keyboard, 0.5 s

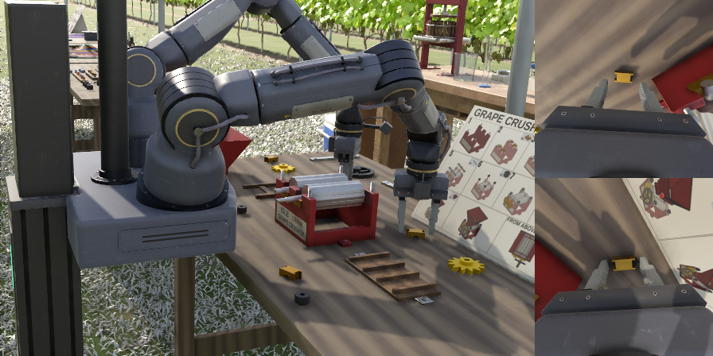R 342 496 1405, 0 100 0, 99 0 -13, 54. L 206 457 1599, 0 100 0, -28 0 -96, 54. Base. Camera 519, 1 27 96, 100 -4 0

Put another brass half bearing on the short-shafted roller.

L> f29 w1
